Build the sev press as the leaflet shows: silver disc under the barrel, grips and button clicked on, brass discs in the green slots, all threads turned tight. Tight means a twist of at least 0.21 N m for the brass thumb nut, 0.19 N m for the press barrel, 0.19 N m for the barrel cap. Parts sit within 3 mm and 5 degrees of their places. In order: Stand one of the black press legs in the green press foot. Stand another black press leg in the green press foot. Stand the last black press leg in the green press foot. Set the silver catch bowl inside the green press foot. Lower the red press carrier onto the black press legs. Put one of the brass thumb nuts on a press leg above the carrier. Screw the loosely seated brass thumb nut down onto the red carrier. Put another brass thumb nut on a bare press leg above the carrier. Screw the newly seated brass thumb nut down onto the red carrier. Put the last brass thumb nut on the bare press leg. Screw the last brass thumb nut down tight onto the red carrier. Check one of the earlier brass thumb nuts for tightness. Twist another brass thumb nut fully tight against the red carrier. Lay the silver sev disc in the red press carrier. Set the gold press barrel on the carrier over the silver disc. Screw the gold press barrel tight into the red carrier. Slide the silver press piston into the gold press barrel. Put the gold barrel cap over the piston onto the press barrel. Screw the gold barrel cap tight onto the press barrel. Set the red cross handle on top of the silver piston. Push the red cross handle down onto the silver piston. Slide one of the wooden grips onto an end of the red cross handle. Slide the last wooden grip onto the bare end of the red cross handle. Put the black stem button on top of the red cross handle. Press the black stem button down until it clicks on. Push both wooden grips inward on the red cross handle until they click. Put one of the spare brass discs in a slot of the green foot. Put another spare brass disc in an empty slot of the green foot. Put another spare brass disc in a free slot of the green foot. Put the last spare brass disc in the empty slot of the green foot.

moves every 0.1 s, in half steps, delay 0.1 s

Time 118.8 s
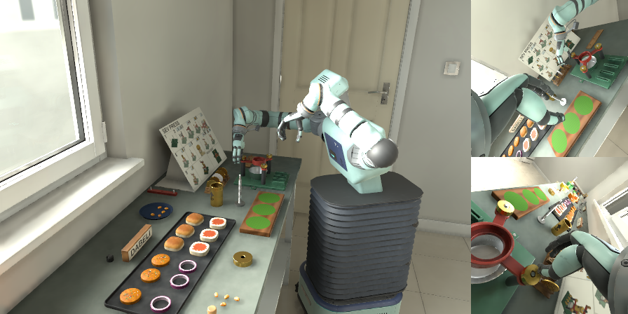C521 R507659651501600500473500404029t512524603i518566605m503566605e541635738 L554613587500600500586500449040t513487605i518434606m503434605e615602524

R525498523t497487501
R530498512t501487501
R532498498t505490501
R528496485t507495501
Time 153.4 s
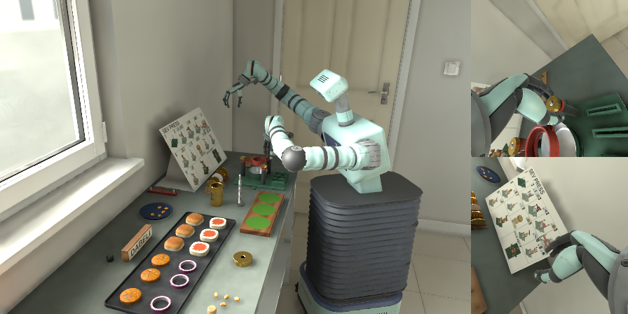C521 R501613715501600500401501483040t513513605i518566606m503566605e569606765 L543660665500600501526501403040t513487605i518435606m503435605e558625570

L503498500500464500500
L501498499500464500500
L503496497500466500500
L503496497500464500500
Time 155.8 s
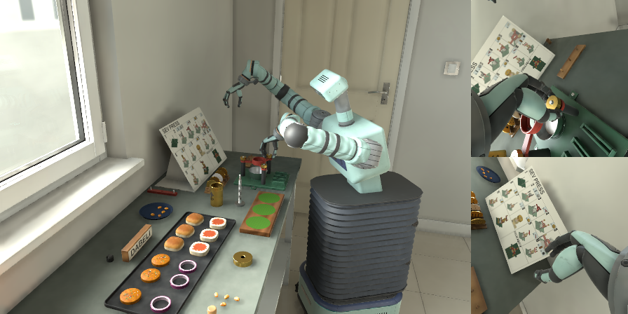C521 R501613715501600500401501483040t513513605i518566606m503566605e569606765 L543660665500600500586500449023t513480605i518443606m503446606e559607578

Lt501486497i500510497m500503498
Lt502477493i499516495m500507497
Lt503472490i499519493m500509496
Lt503474490
L501496499500508500500t503474490i499519493m501509496
L501496499500522500500
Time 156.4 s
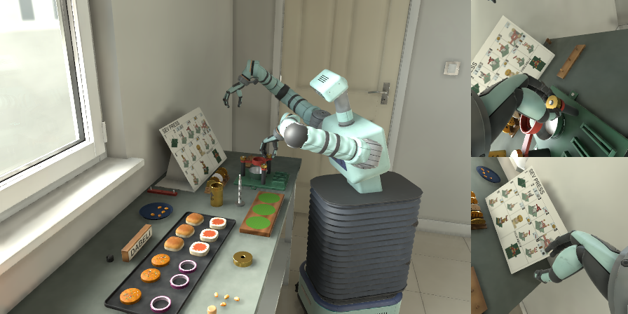C521 R501613715501600500401501483040t513513605i518566606m503566605e569606765 L543660664500600500585500447019t512477604i518444605m503447605e559607578

L501496499501530499500
L501496499500532500500
L503496500501534501500
L506496500501534501500m500506498
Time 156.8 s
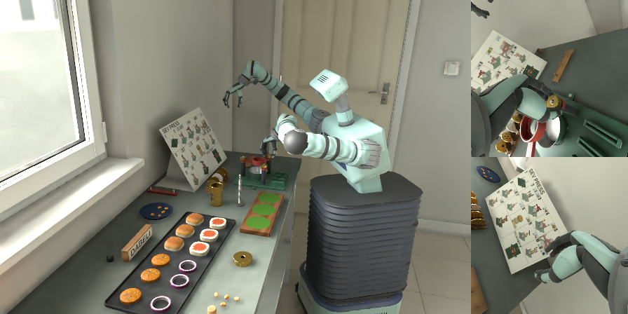C521 R501613715501600500401501483040t513513605i518566606m503566605e569606765 L543660664500600500572500431019t516477604i517444605m504448604e559612574

L504496498500526500500
Lt497474490i500520493
L504496501500504500500
hold
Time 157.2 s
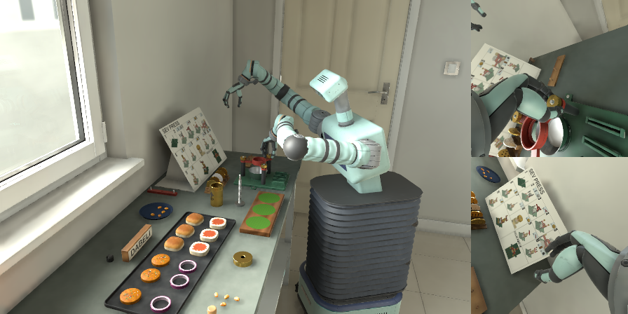C521 R501613715501600500401501483040t513513605i518566606m503566605e569606766 L543660664500600500562500421018t517477604i517444606m503448605e558616571

hold
L504496501501508499500t495474490
L503496500500522500500
L501496501500532500500
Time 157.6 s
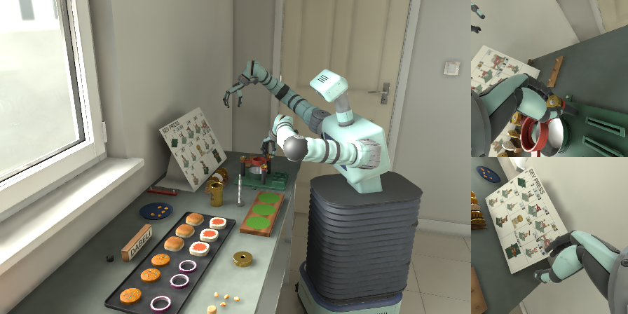C521 R501613715501600500401501483040t513513605i518566606m503566605e569606766 L543660664500600500555500417018t516477604i517444606m503448605e558617571

L501496501500536500500
L503496500501536501500
L503496500501536501500t494474490
L503496500500536500500
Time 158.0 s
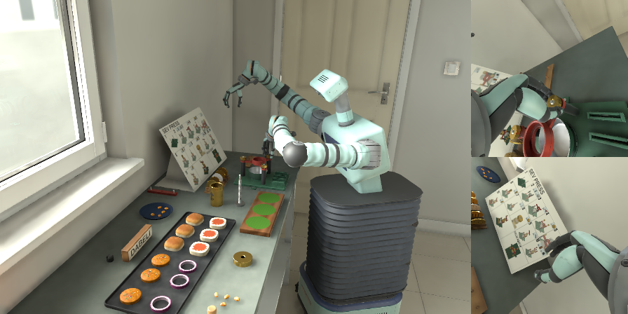C521 R501613715501600500401501483040t513513605i518566606m503566605e569606766 L542660664500600500532501405018t516477605i516444606m503449605e558623570

L504496501500536500500
L504496501500536500500t493474489i501521492m501504498
L504496501500538500500
L503496500500530500500
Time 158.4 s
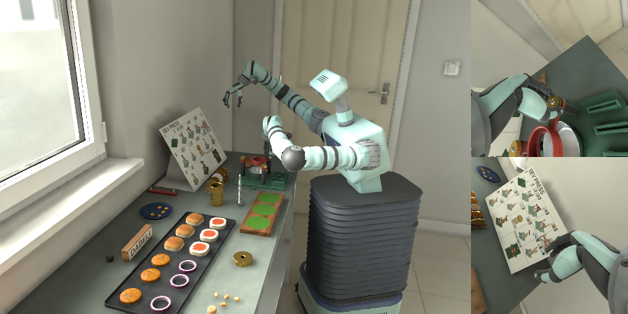C521 R501613715501600500401501483040t513513605i518566606m503566605e569606766 L542660665500600500506500400018t517477604i520444606m503449605e557627571

Lt491474489i497519493
L503496500
L503496500500502500500
hold
hold
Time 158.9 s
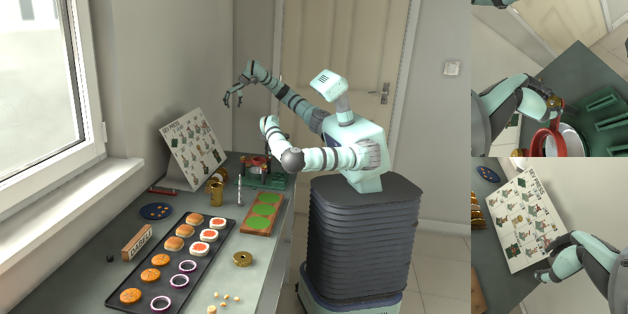C521 R501613715501600500401501483040t513513605i518566606m503566605e569606766 L543660665500600501500501400018t517477604i518444606m503448605e557628571

Lt495487496i500510497m501503499
Lt499500500i501500500m500501500
Lt500501500i500499500m500499500
Lt499501500i499498500m500498500
Lt498501500i499498500m500497500
Lt498502500i500497500m500496500
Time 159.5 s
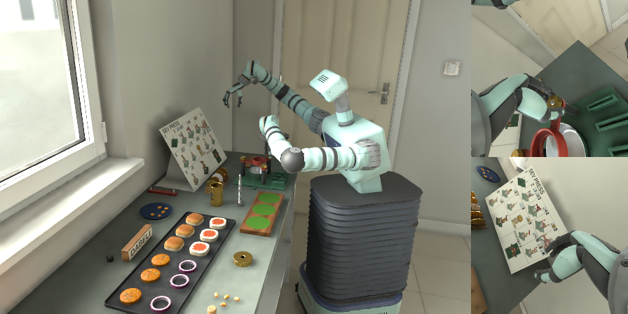C521 R501613715501600500401501483040t513513605i518566606m503566605e569606765 L542660665500600501500501400023t518480605i518442606m503447605e557628572

Lt497507500i500493500m500489500
Lt496509499m501489500
Lt497506499
Lt498502500
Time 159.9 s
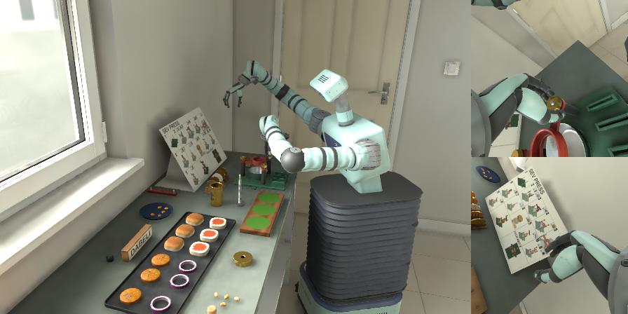C521 R501613715501600500401501483040t513513605i518566606m503566605e569606765 L542660665500600500499500400036t515485605i518436606m503438605e557628572

hold
hold
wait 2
R500506483500494500500t500506500i499494500m501495501 L501478499t499500500
R496518463499486501500t500510500m501490501 L503456494
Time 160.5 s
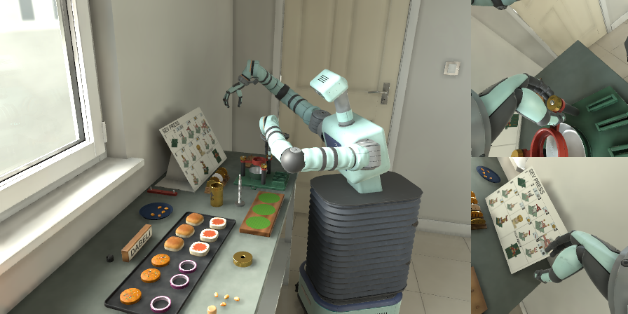C521 R501613715501600500401501483040t513513605i518566606m503566605e569606765 L542660665500600500499500400040t513487605i518435606m504434605e557628572

R493530444499478501500t500505500i500494500m500495500 L502448480500494500500
R489540430499470501500t500505499i500494499m500494499 L502446460500486500500
R486546418499468501500m500497499 L501448435500478500500
R486548413497466503500t501511498i500492498m500495499 L502450414500470500500
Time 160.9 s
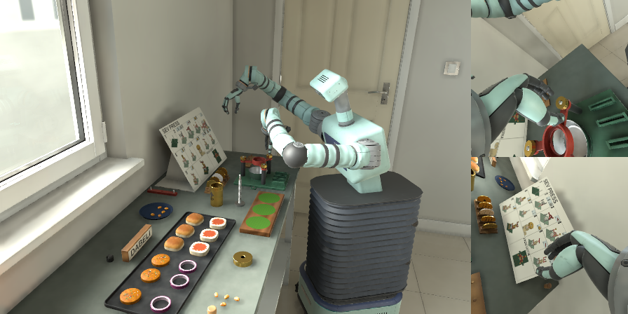C521 R499620704500600499406500467026t513520605i518559606m503558605e564609763 L542650661500600500505500400040t513487605i518435606m504434605e559621568

R486548413497464503500t500500501i500501500m499500500 L500452404499466499500
R488548414497464503500t501508498i500495499m500497499 L501450402499466499500
R486548416497466503500t499497501i500502501m500501501 L500450404500468500500
R486550416497466503500 L500450404500468500500
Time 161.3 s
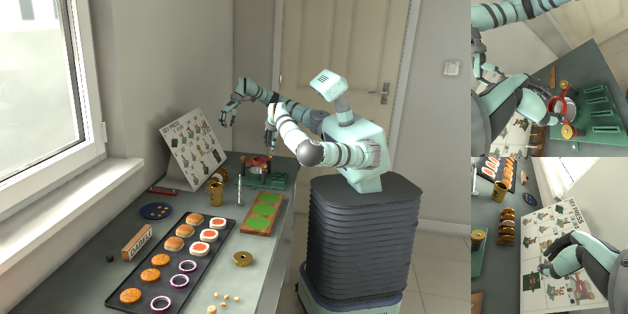C521 R494633683499600498420498441014t513527604i518553604m503554605e551618753 L542638638500600500531501405041t513487605i518435606m504434605e572612547

R485550414497466503500 L500452401499466499500
R485550414497464503500m500501500 L500452401499466499500
R488550414497464503500t500499500 L499450402499466499500
R486550416497466503500 L500450404499466499500
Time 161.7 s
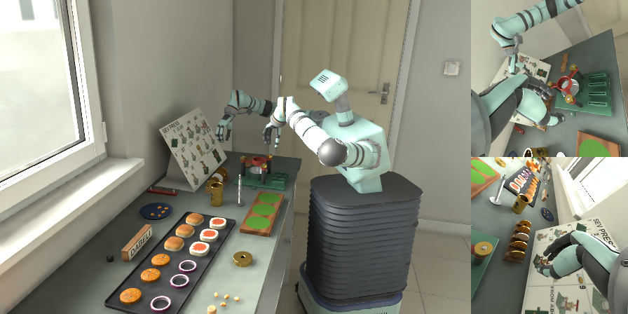C521 R491643666499600496436496423019t513523605i518555605m503555606e544625744 L541630619500600501552501414041t513487605i518435606m504434605e584608537

R485550417499466504500 L500452404499466499500
R486548418497466503500 L500452407497468500500
R489544424497468503500 L500454412499470501500
R491538434497472503500 L499460422500472500500
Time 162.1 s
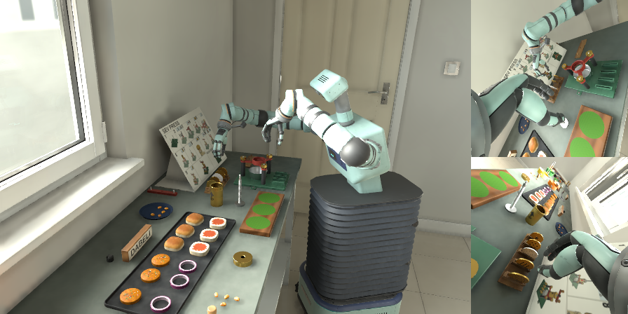C521 R487655647498600494458494409020t513523605i518556605m503556605e537634728 L540619598500600500572500430041t513487605i518435606m504434605e599604529

R492526454499482501500 L500470445499480499500
R495514473499490501500 L502480469497488500500
R501504490 L503488489
R503498500
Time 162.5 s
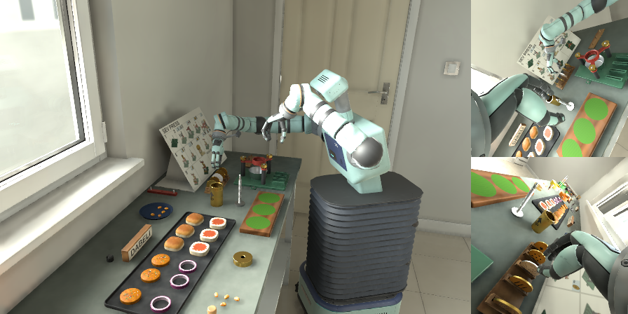C521 R484662636499600493473493404020t513523605i518556605m503556605e535638716 L540613585500600500582500442041t513487605i518435606m504434605e606603526

L501496501500500500500
L501498501
R501498501500498500500
hold
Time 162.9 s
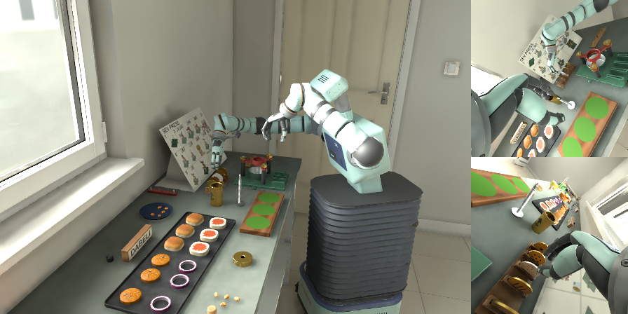C521 R484662636498600493473493404020t513523605i518556605m503556605e535639716 L540613584500600500582500443041t513487605i518435606m504434605e606603526

R503496503 L502496504
L502496507
hold
hold
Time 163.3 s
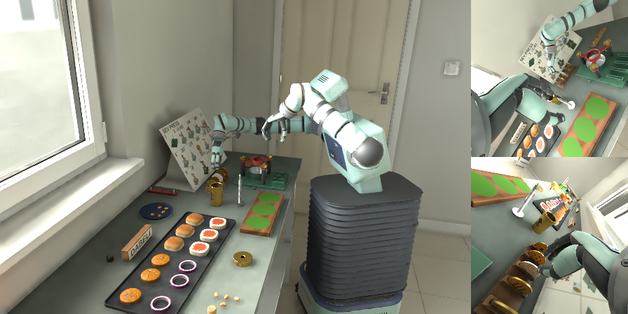C521 R485662636498600493474493404020t513523605i518556605m503556605e535639716 L540613585500600500582500443041t513487605i518435606m504434605e606602526

hold
R501508501
R503522500501502501500
R501534501
